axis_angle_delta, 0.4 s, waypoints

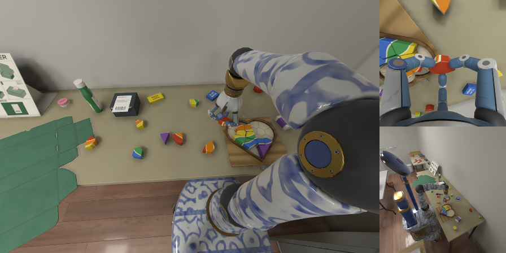R 372 -16 78, 1 2 -100, 90 44 2, 31, tips 0 -25 133, 20 11 132, -20 11 132. Base. Camera 13 146 535, 59 -4 -81, -6 -100 0

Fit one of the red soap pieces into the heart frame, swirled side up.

position: 2.2 -9.2 -0.5; rotation: -0.69 -0.19 0.70 1.4; gripper: 1.6; thumb: 0.0 0.7 -0.5; index: -1.1 -0.6 -0.7; middle: 1.2 -0.6 -0.7
base: 0.0 0.0 0.0
